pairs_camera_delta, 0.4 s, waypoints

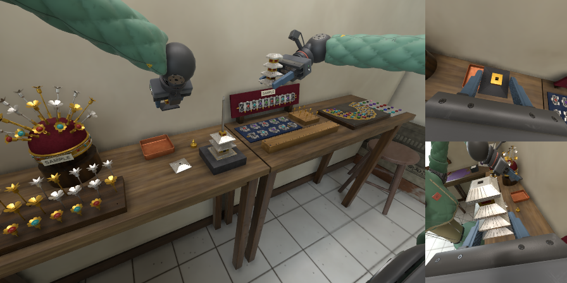R 185 -194 602, -82 57 -9, -43 -50 75, 53. L -148 -132 617, -32 23 92, 90 -25 37, 59. Camera 1238, 0 -83 -55

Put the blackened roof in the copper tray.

R: position x=+0 y=+0 z=-1 grip=-10 | L: position x=-64 y=+57 z=+60 rotation rx=-0.1 ry=-0.6 rz=-0.4 grip=-10
